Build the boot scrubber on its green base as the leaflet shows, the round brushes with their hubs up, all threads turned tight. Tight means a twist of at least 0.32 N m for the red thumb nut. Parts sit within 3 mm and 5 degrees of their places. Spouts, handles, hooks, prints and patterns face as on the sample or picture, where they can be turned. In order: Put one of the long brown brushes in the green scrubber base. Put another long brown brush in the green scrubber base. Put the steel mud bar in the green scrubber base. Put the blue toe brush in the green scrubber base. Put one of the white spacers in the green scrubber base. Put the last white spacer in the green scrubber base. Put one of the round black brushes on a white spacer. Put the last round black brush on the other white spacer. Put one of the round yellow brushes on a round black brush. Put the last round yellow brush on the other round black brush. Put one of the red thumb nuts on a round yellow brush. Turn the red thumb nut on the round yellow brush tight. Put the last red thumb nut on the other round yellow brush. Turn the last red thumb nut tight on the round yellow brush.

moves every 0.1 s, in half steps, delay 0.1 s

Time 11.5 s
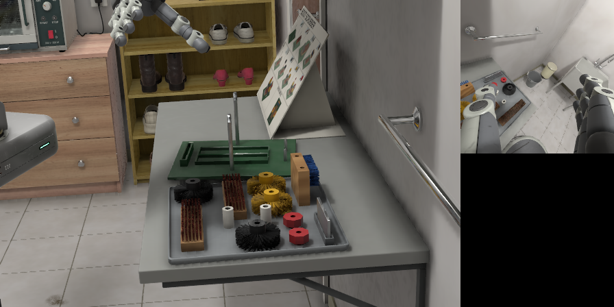C522 R465587607543549424432463437152t500408676i530590678m500590678r470590678e386523579

hold
Rt500498499i500503499m500503499r500503499
Rt500490494i500510495m500510495r500510495
Rt500481487i500520488m500520488r500520488
Rt500475482i500524484m500524484r500524484
Rt500480484i500519486m500519486r500519486
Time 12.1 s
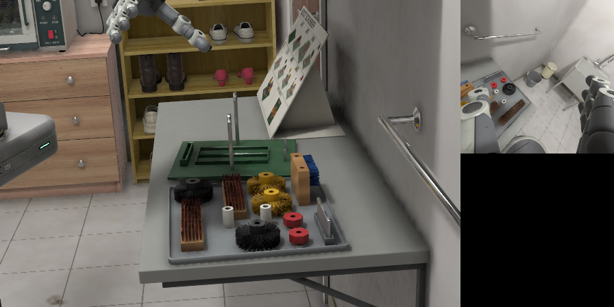C522 R465587607543549424432463437152t500396669i530604671m500604671r470604671e386523579

hold
hold
hold
Rt500500501i500499501m500499501r500499501
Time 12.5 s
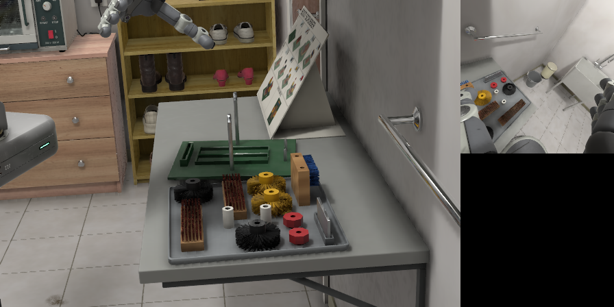C522 R465587607543549424432463437152t500381656i530617661m500617661r470617661e386523579

R500494500503498503500t500510509i500490507m500490507r500490507
R501492498507496510500t500513511i500487509m500487509r500487509
R504506491510494517500t500515512
R508524486514492523500t500514510i500491506m500491506r500491506
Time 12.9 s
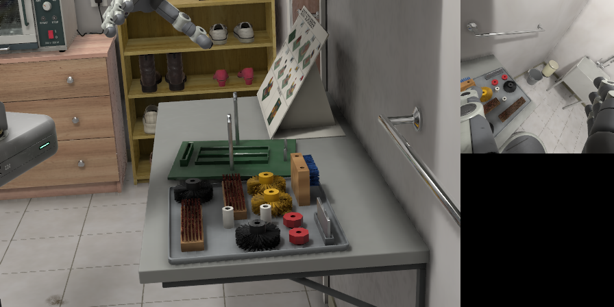C522 R465587606542554427435461435152t500389664i530608667m500608667r470608667e386524577

R512550481517490525500t500507505i500493505m500493505r500493505
R518568475518490523500t500506504i500494504m500494504r500494504
R518580473516490522500t500504502i500498501m500498501r500498501
R516582474516488522500t500511505i500495502m500495502r500495502
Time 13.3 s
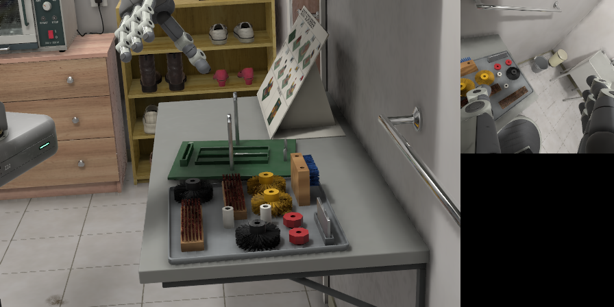C522 R468599602535569437448459425152t500399671i530600673m500600673r470600673e391531565

R512576477520486524500t500501500i500498501m500498501r500498501e527562433
R511570479522484525500e523566433
R512572481522484525500e518566440
R511576485522484525500t500498499e513568445
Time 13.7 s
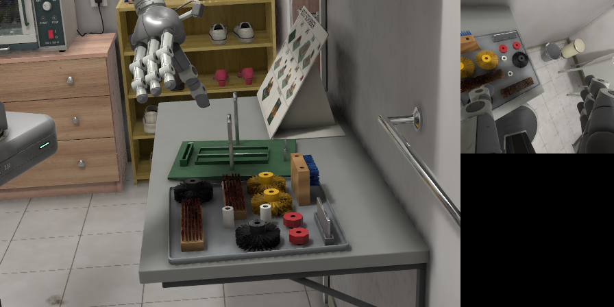C522 R471617597527583452464462415152t500402672i530598674m500598674r470598674e397544552

R508580486523482523500t500499500e512572447
R507584488523482521500e511576446
R507588490525482522500e509580449
R507592490526482520500e507582455
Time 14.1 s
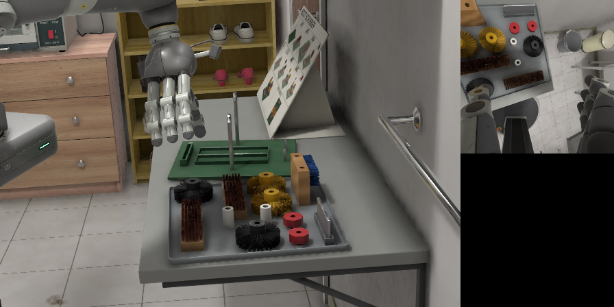C522 R473635595516594470483473405152t500400672i530598674m500598674r470598674e400560540

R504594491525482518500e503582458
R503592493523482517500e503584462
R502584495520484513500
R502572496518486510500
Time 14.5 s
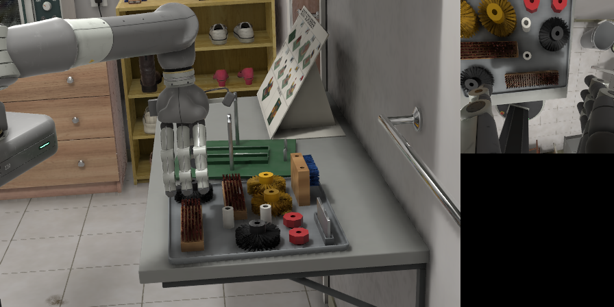C522 R474656594504599490499490401152t500401672i530598674m500598674r470598674e402578531

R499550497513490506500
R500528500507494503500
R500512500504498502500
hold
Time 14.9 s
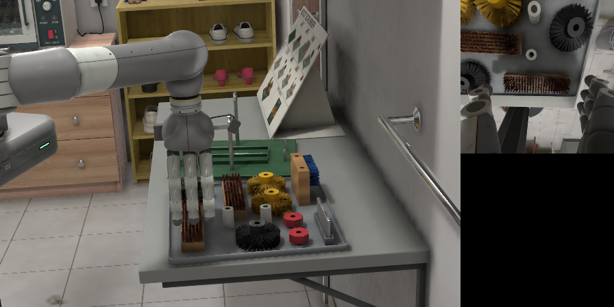C522 R474666594500600498506498400152t500401672i530598674m500598674r470598674e402587528

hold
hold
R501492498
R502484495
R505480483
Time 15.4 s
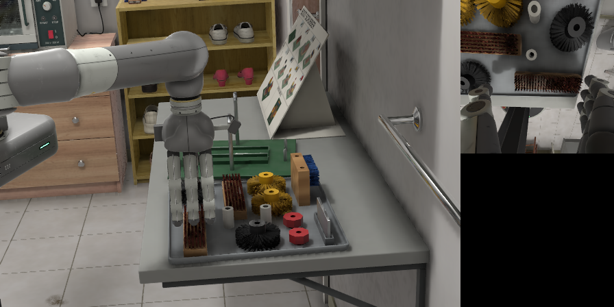C522 R474666593500600499506499400152t500401672i530598674m500598674r470598674e401587528

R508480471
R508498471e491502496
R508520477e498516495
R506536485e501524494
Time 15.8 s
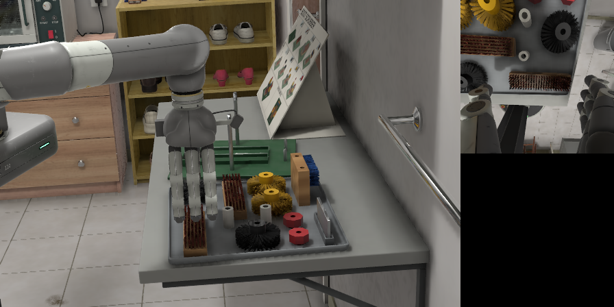C522 R475663588500600499506499400152t500401672i530598674m500598674r470598674e399586527

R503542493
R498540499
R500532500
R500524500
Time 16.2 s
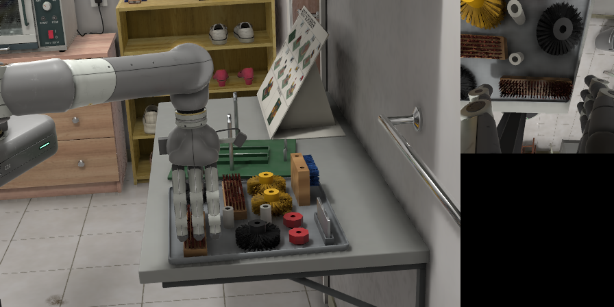C522 R476671586500600499506499400152t500401672i530598674m500598674r470598674e399591526

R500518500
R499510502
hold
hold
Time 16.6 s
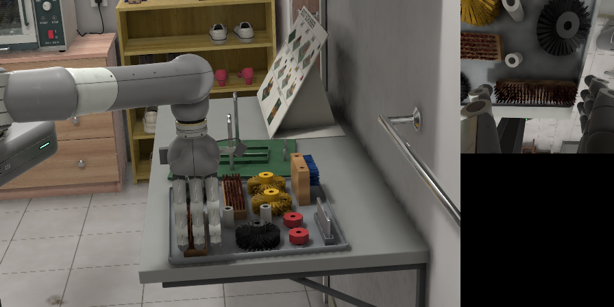C522 R476675586500600499506499400152t500401672i530598674m500598674r470598674e400593526

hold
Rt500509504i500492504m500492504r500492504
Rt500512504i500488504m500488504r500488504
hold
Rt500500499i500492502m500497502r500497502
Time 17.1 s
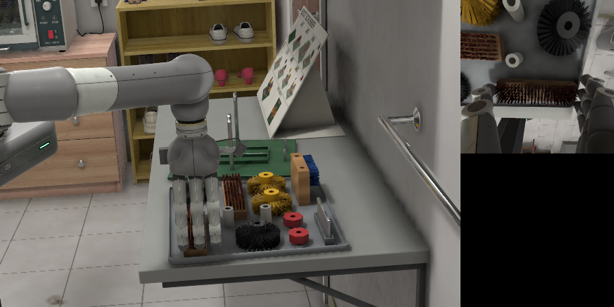C522 R476675587500600499506499400152t500407674i530589677m500591677r470591677e400593526

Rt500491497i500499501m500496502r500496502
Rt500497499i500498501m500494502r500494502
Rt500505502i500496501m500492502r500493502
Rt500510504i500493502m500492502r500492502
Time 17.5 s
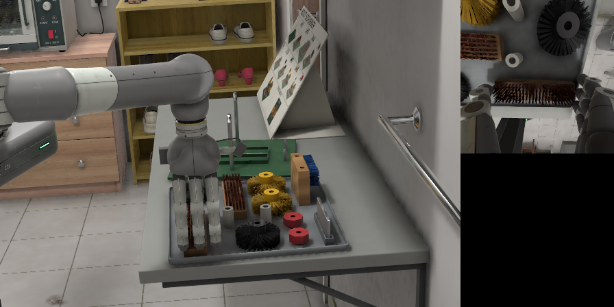C522 R476675587500600499506499400152t500401672i530585679m500587678r470587678e400592526

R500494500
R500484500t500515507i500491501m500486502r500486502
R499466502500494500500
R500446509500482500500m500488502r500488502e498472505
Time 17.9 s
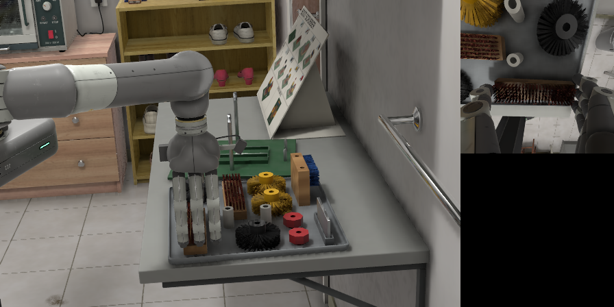C522 R476673587500600499507499400152t500402673i530576680m500585678r470584678e400591526

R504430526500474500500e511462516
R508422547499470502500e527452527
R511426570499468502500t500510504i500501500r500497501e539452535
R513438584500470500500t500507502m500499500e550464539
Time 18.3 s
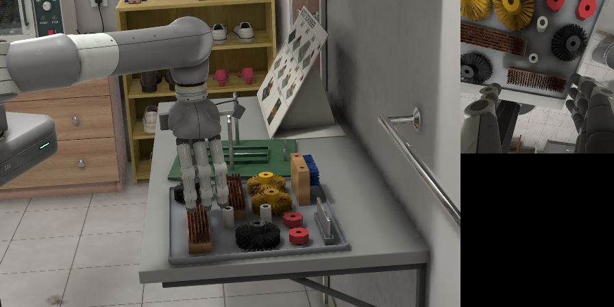C522 R477657594500600498527498404135t500416679i530573680m500574680r470574680e402583529

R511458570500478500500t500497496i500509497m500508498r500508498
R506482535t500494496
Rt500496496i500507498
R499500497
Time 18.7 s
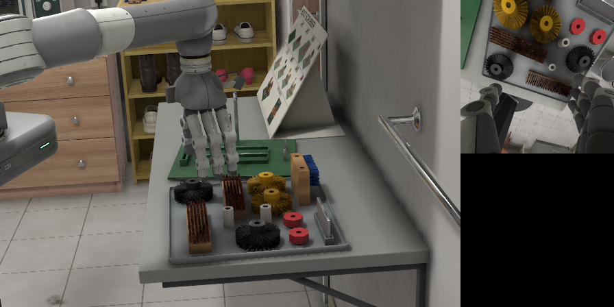C522 R479650606501600498539498408142t500415677i530580678m500580678r470580679e410577536

R500498500t500496499i500506500m500506500r500506500
R499492497500504500500t500491498i500513497m500514497r500514497
R495490487500510500500t500486496i500514496m500514496r500514496
R487502470500514500500m500509497
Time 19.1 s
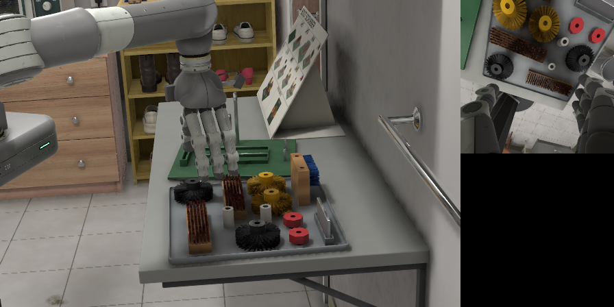C522 R479649606500600498537498407152t500410675i530590677m500591677r470591677e410577536

R482520455500518500500i500504499
R479540443500524500500e458528466
R478552445500526500500e461540465
R484558462500522500500
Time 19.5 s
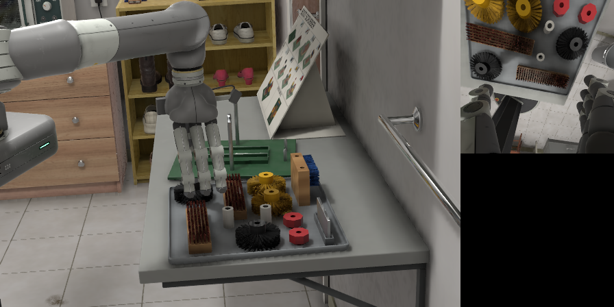C522 R475655595500600498522498402152t500401672i530597675m500597674r470597674e403579531

R492554479500518500500
R497540492500512500500
R499522497500508500500
R500508500
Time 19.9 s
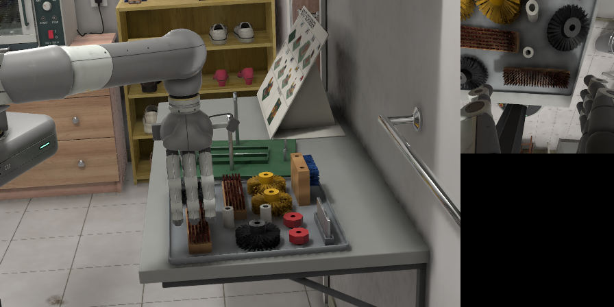C522 R473665591500600499510499400152t500401672i530597675m500597674r470597674e399586527

hold
hold
R500506500
R502514501
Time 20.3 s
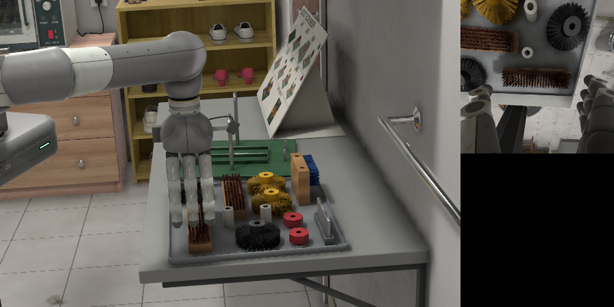C522 R473666591500600498509498400152t500401672i530597675m500597674r470597674e399587527

R502522501500498500500
R500528500
R500528500
R500526500e503520497
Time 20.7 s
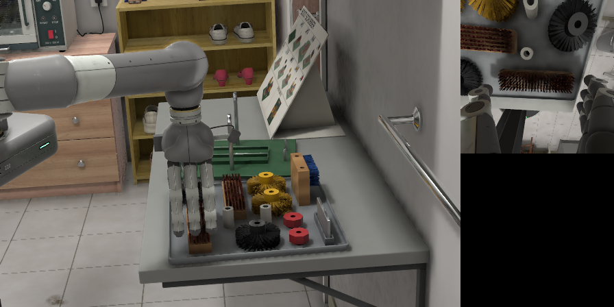C522 R473671591500600499510499400152t500401672i530597675m500597674r470597674e400589527

R498522499e502522496
R498516499e503514499
R500508500
hold
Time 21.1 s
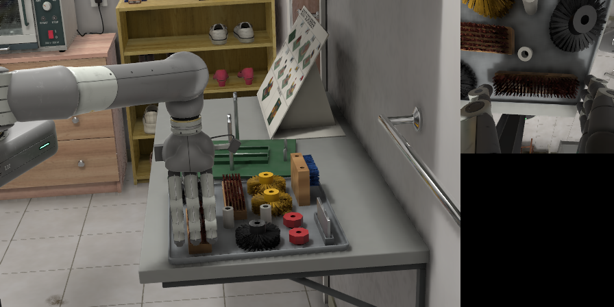C522 R473675591500600498510498400152t500401672i530597675m500597674r470597674e401593526

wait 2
R500500500t500508504i500491504m500491504r500492504
Rt500512504i500487504m500487504r500489504
Ri500488503m500488503r500489503
Rt500497499i500498501m500498501r500493501
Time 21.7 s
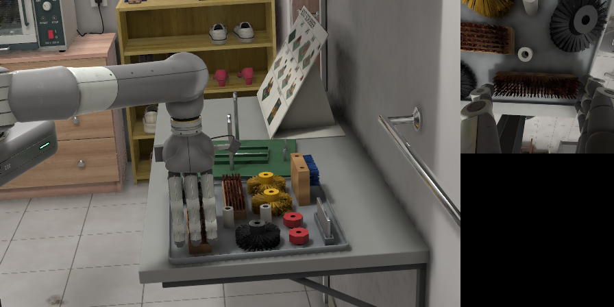C522 R473675591500600498510498400152t500406674i530590677m500591677r470591677e401593526

Rt500491496i500500501r500495500
Rt500498499i500495502m500494502r500499501
Rt500507503i500490503m500490503r500496502
Rt500521509i500484502m500483503r500489502
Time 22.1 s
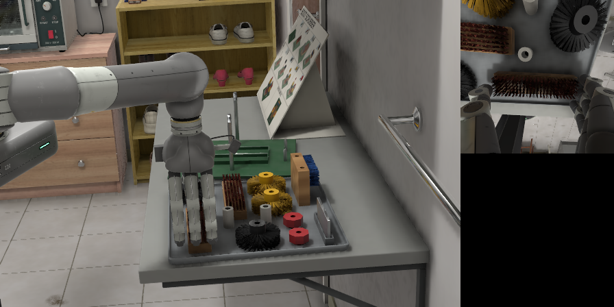C522 R473675591500600498510498400152t500401672i530588678m500589678r470583678e401593526

Ri500485501m500484502r500487501
Rt500520508
hold
Rm500485503
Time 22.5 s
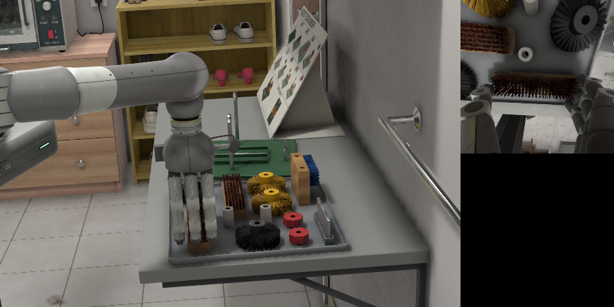C522 R473675591500600499510499400152t500403673i530583677m500585677r470571680e401593526

R500496500i500487503
R500488500
R499474502498496499500
R500458504500488500500
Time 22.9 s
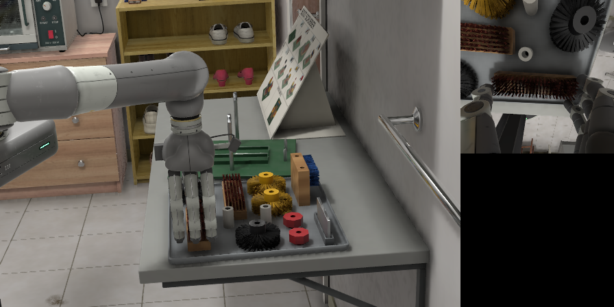C522 R473674591500600499509499400152t500403673i530584677m500585677r470570680e400592526

R503450512500478500500t500518507i500486503m500483504
R508450527500470500500
R511450550500468500500e530472522
R513448569500466500500e544474530
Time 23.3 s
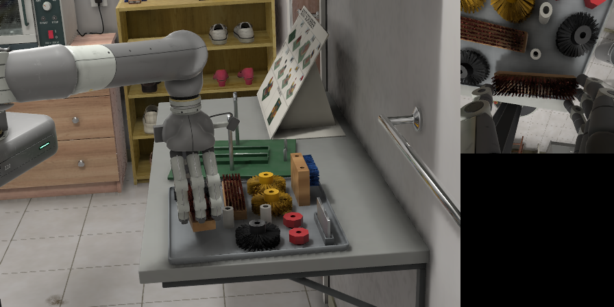C522 R474664594501600499525499403152t500403673i530583677m500585677r470570680e401585528

R515448581499468502500e555472539
R516452588500472500500t500519507i500484503m500482503r500497500
R519458591500476500500t500512504i500499501m500499501r500502500
R518460589502478501500t500497496i500512498m500513498r500513498e559480554
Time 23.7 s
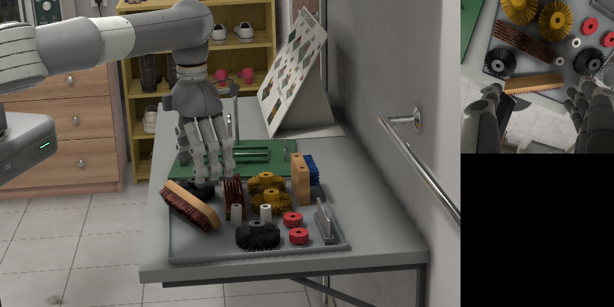C522 R477653611501600499547498412127t500419680i530570680m500569680r470569680e413579537

R511476555502486501500m500513498r500513498
hold
hold
Ri500501500
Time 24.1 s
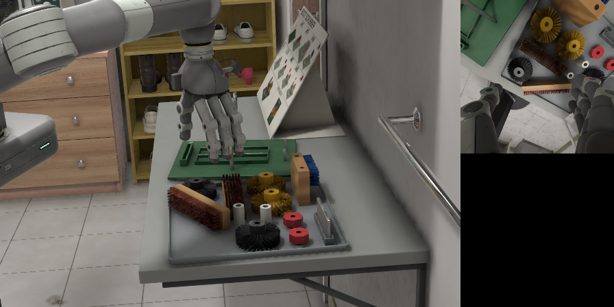C522 R480647624500600499557499418140t500417677i530581678m500581679r470581678e421575545

hold
R500498500t500495500i500504500m500505500r500504500
R498490499502500496500t500490499i500512498m500512498r500512498
R499482497505498493500t500481494i500519493m500520493r500520493
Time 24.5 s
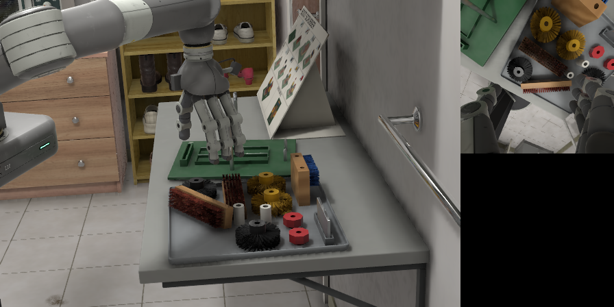C522 R479647623500600499557499418144t500415676i530583678m500583678r470583678e421576545

R496474494513496486500t500484493m500515493
R494476489518496479500t500489494i500509495r500509495
R491488481522496475500
R491504476522496475500e427574431
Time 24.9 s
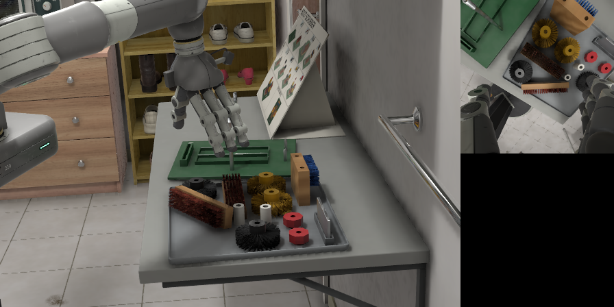C522 R479643622511599508559500419152t500398670i530601672m500601672r470601672e413578538

R489522469519496476500
R488536467519498476500
R487550466519496476500
R487560466520496474500
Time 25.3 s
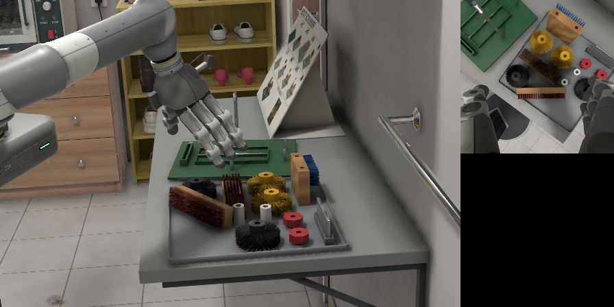C522 R477647617529593523561501421152t500395668i530602671m500602671r470602671e396595524

R489564471521496472500
R490560478520496474500e391626485
R493552486519498478500
R496542494515498480500
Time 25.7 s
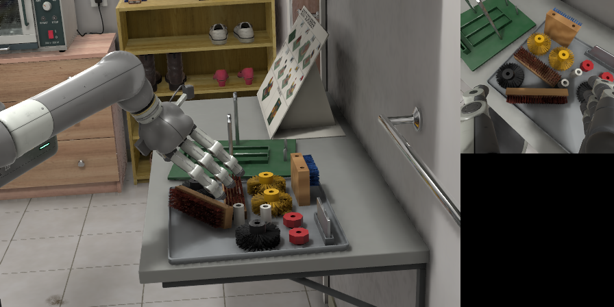C522 R475660610546580538564500423152t500395668i530602671m500602671r470602671e373621517

R497530497508498486500
R498518499505500493500
hold
hold
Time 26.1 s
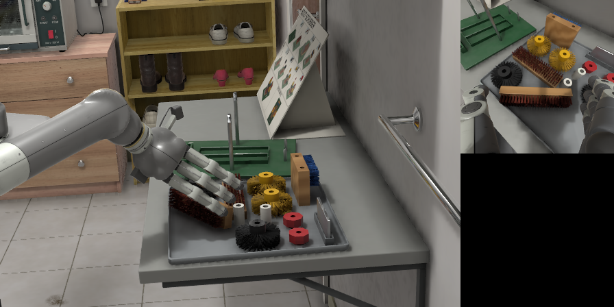C522 R475666610553571545565500424152t500395668i530602671m500602671r470602671e361635519

R499506497
R499514497
R499522497498502499500
R500528500
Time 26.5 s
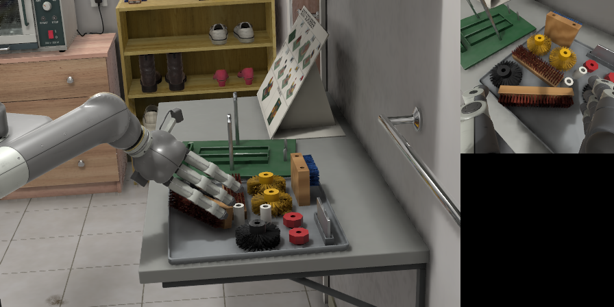C522 R475668610553571545565500424152t500395668i530602671m500602671r470602671e360636519

R500528500
R500528500e495518507
R500522500
R500516500
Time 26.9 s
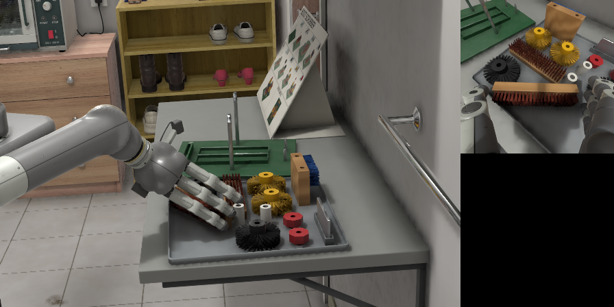C522 R475674609554571545564499423152t500395668i530602671m500602671r470602671e359639520

hold
hold
R500500500
hold
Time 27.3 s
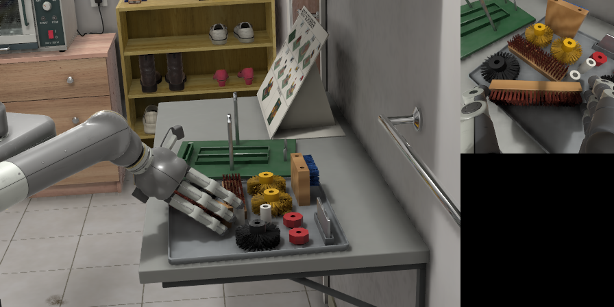C522 R475677609554571544564499423152t500395668i530602671m500602671r470602671e358640521

Rt500503503i500496503m500496503r500496503
Rt500511507i500488507m500488507r500488507
Rt500514507i500488507m500488507r500487507
Rt500514505i500487504m500499500r500487504
Rt500501500i500497500m500500499r500497500
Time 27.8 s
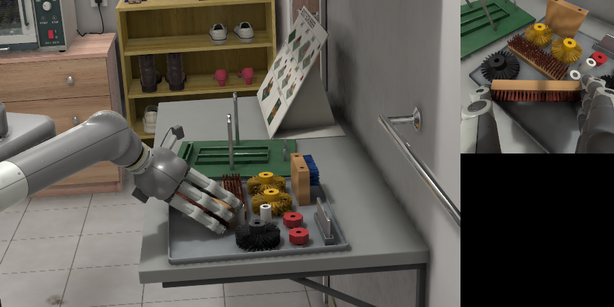C522 R475676609554571544564499423152t500404674i530592677m500595676r470591677e358640521

Rt500506503i500499501m500493503r500499501
Rt500515507i500496503m500485506r500495503
Rt500524508i500490504m500483506r500490504
Rt500523508m500484506
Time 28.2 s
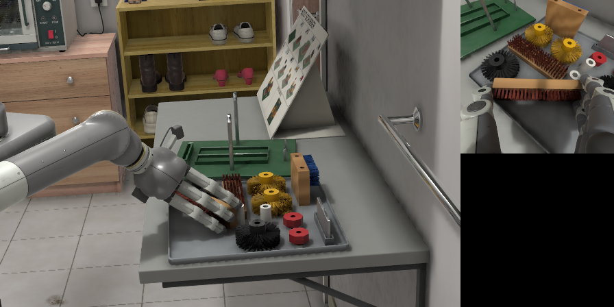C522 R475676609554571544564499423152t500406675i530590678m500595675r470589678e358640521

Rt500525508i500488504m500480508r500488504
Rt500526508i500490503m500475509r500488503
Rm500473510r500491503
R500504500i500495502m500471510r500494502
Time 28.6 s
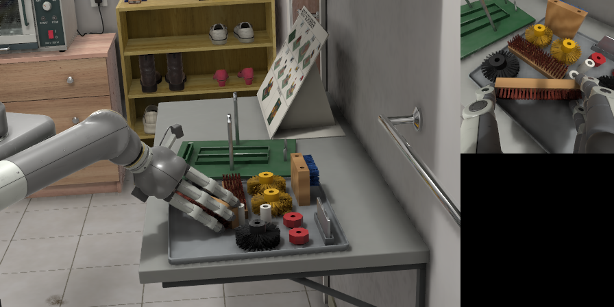C522 R475676609555571544564498423152t500410677i530583680m500597675r470581680e358639521

R500502500
R501498503
R501492503m500470509r500497501
R500490500t500522506m500472509r500494501
R500492500
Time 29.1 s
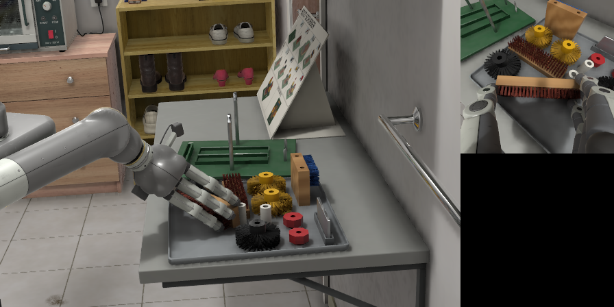C522 R475675609554571544564499423152t500412677i530583681m500595676r470579682e359639520

R500496500
Ri500496501m500471509
Ri500494501
Rt500515504i500496500m500479507r500495501
R501502498t500505502i500501500m500493503r500498501
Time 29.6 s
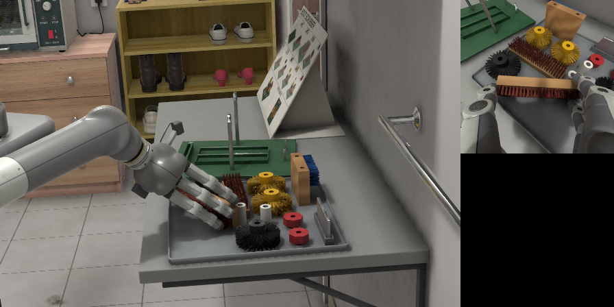C522 R475674609554571544564499423152t500412678i530576682m500595676r470579681e359638520

Rt500499500i500505500m500501500r500501500
R501504498t500498500i500506499m500502499r500503500
R503506499t500497499i500505499m500503498r500504500
Rt500496498i500505498m500504497r500505499
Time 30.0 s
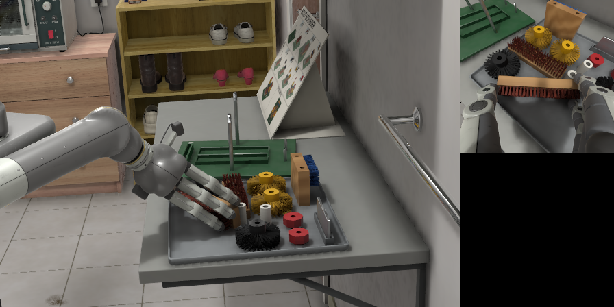C522 R475675609554571544564499423152t500410677i530580682m500597675r470581681e359639520

R501502498t500487493i500517492m500509493r500515493
Rt500488493i500518491m500505496r500515492
Rt500491495m500501499r500513493
Rm500498502r500507496
